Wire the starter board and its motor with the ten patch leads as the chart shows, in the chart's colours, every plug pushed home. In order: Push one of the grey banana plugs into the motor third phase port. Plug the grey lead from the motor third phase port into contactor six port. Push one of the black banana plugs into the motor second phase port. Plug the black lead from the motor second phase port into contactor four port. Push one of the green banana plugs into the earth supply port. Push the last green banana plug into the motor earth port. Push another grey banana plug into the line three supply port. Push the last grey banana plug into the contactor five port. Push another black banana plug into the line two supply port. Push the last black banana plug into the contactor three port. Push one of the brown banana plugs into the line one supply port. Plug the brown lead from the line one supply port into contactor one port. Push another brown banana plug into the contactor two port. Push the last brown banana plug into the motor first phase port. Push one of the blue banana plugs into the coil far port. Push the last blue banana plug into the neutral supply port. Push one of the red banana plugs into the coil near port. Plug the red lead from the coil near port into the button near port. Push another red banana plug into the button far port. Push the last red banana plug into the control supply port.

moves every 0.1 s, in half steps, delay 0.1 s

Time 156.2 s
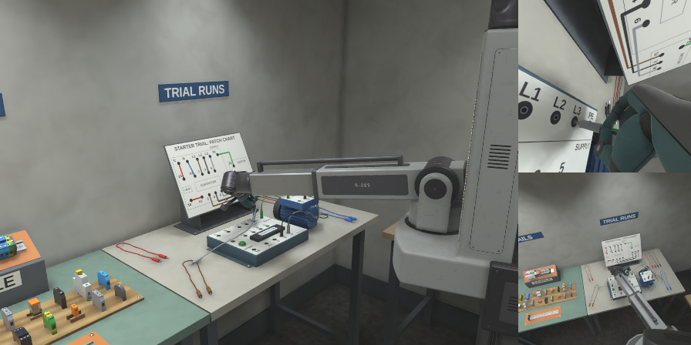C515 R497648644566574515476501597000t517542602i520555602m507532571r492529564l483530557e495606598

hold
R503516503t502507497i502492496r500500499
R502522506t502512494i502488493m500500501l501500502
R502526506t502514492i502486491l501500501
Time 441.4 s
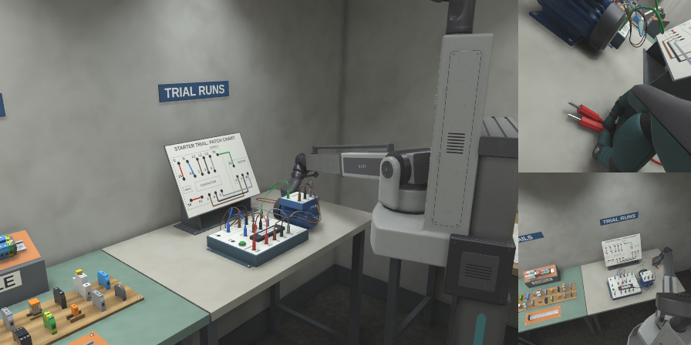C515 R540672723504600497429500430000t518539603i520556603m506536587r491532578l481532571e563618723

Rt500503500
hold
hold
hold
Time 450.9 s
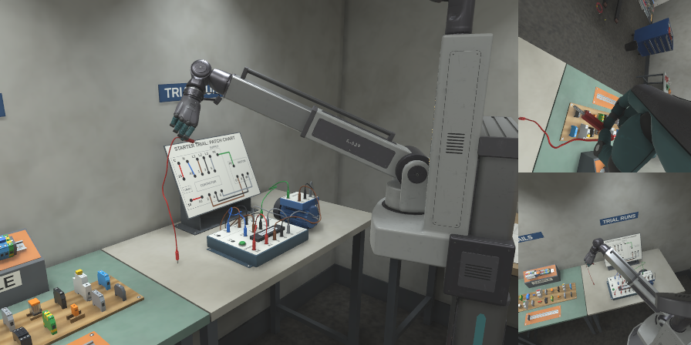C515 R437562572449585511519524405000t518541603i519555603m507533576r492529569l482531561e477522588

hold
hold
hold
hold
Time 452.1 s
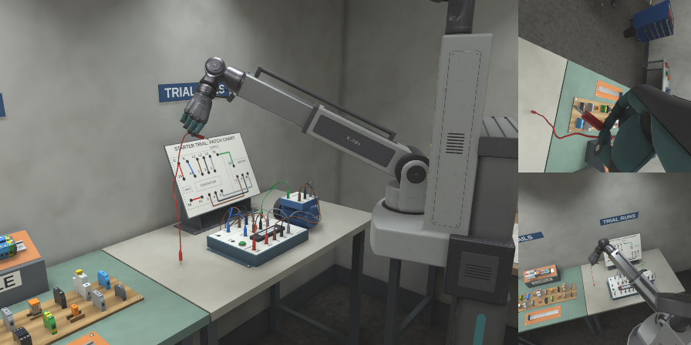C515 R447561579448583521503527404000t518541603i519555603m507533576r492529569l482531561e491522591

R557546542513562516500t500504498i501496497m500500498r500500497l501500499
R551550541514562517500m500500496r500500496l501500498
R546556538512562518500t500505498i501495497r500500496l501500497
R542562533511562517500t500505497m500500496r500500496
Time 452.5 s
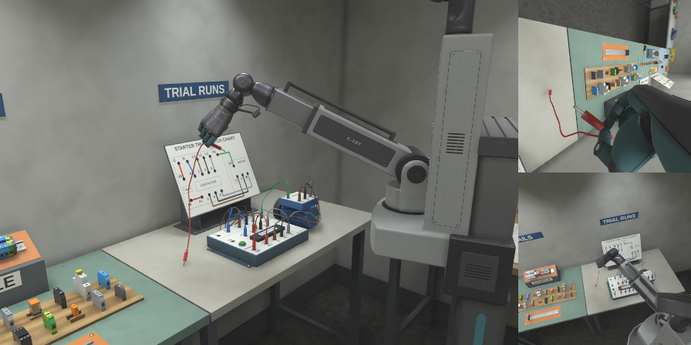C515 R459570589455574550458532415000t518542603i520555603m507533574r492529567l483531560e513534585

R537568529513562516500i501495496
R531572526513564516500
R526574523513564516500r500500498l501500500
R524578520513562516500
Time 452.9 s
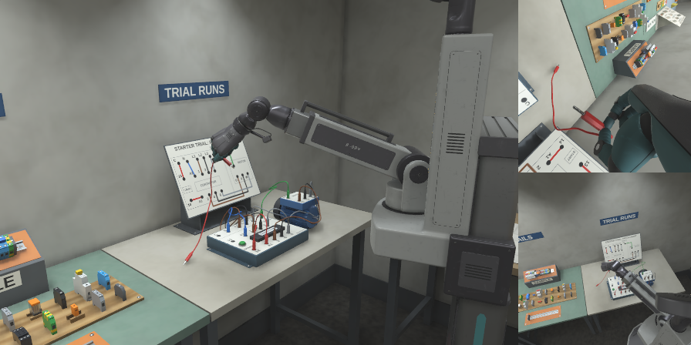C515 R468584596475564572421530446000t518542603i520554603m507533571r492529565l483531557e524550575

R520582515514562517500
R517584512514562517500
R516584510511562517500
R513586510511564517500
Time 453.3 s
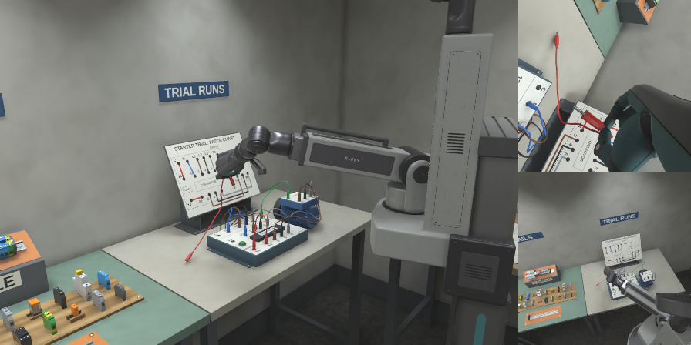C515 R474601600504556583403522490000t518542603i520554602m507533570r492529564l483530557e523569564

R513588510513564516500
R512586508513564516500
R512586511513564516500
R510588510510562515500
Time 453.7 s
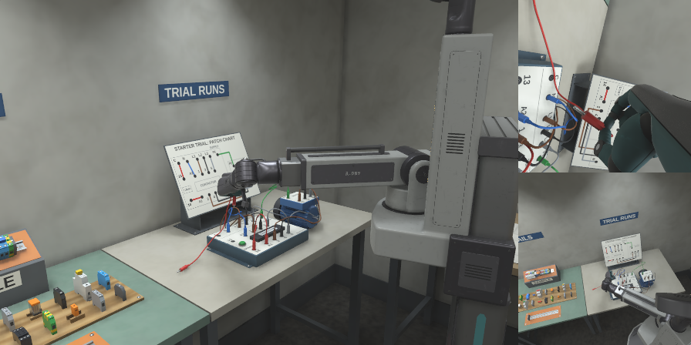C515 R479619602535551578407508536000t518542603i520554602m507533570r492529564l483530557e513588557

R510588510507550512500
R509584508506538508500
R507572505504522505500
R503558503
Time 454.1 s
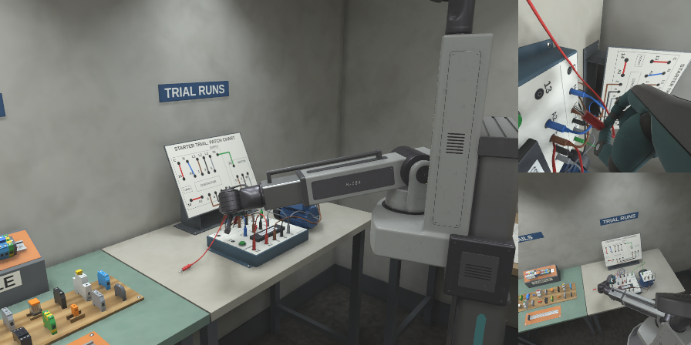C515 R482637603557551565427496568000t518542603i520554602m507533570r492529564l483530557e501606556

R501534502
Rt500504498i500496498
Rt500502499i500497499
Rt500501499i500498499m500500502r499501500l501501502
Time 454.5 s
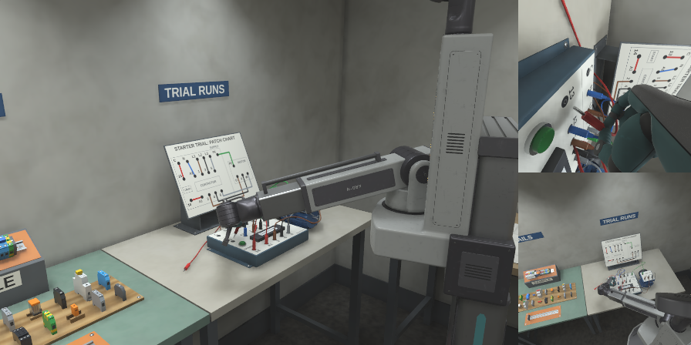C515 R483645603558551563429495570000t518542603i520554602m507533570r492529564l483530557e499613556

Rt500501499m500500504r499501502l501501504
Rm500500505
Rr500500502l501500504
hold
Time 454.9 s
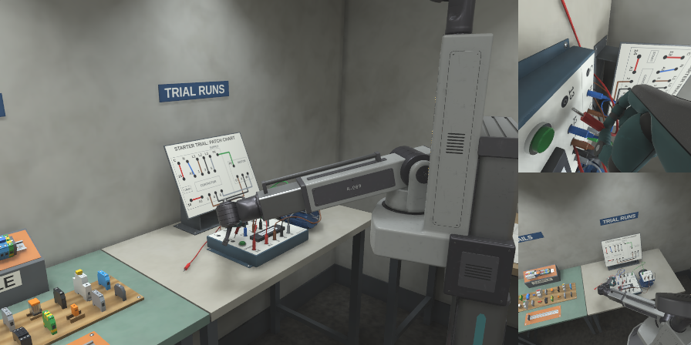C515 R483645603558551563429495570000t518541603i519555603m507533574r492530567l483531559e499613556

R498504504501502504500
R497510505503504510500m500500501
R497512505503504513500
hold
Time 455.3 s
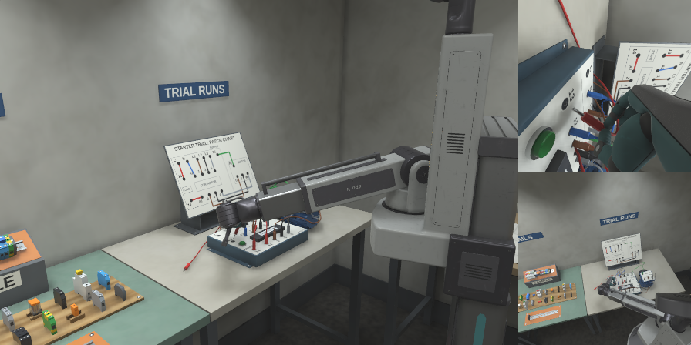C515 R483646603557553563430492571000t518541603i519555603m507533576r492530568l483531561e499614556

hold
R500500503500502500500
hold
R500500503500500500500
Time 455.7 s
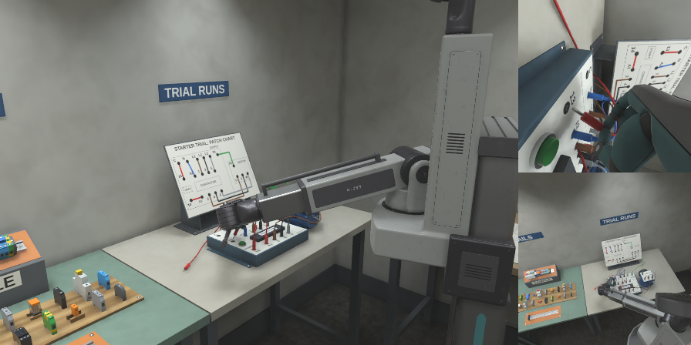C515 R482647603556554562431489572000t518541603i519555603m507533576r492530568l483531561e499615556

hold
R501502502
R501506502498500501500
R501508502
R501508502497500500500
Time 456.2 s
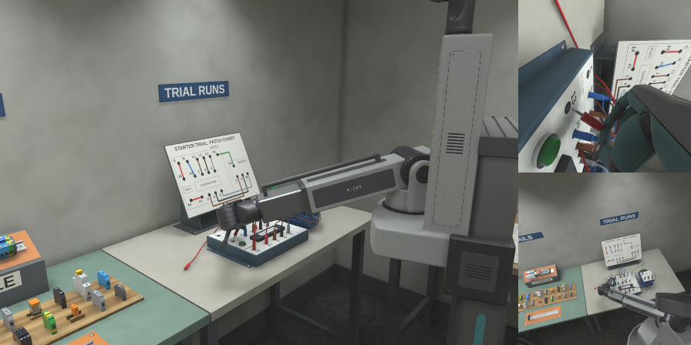C515 R483648603556555562431489572000t518541603i519555603m507533576r492530568l483531561e500615556

R500508500
R498508501
R496504498497500503500
R493496495492500506500
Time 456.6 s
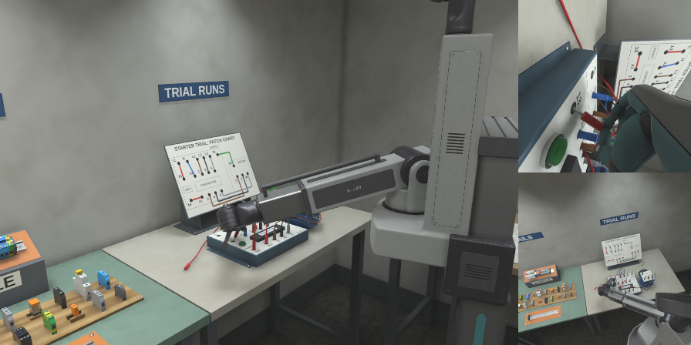C515 R483649603556555561431490572000t518541603i519555603m507533576r492530568l483531561e500616556

R491492492490500510500
R488492492489500512500
R487494490488500510500
R490496490488500510500
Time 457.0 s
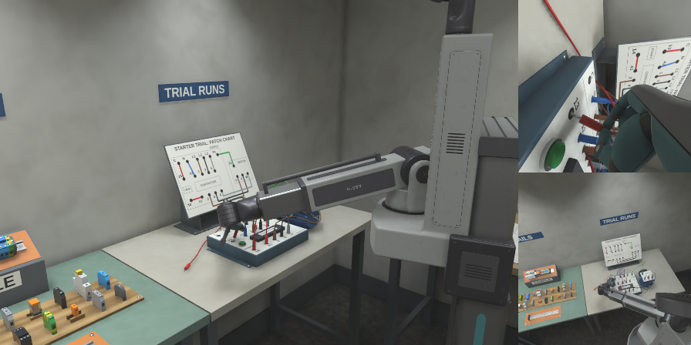C515 R481648601552563558432490573000t518541603i519555603m507533576r492530568l483531561e500612556

R488500492488500510500
R488504492488500510500t501503499
R492508493491502508500i501497498m500500499r500500498l501500500
R498512501t502504499i501496498m500500497r500500496l501500499
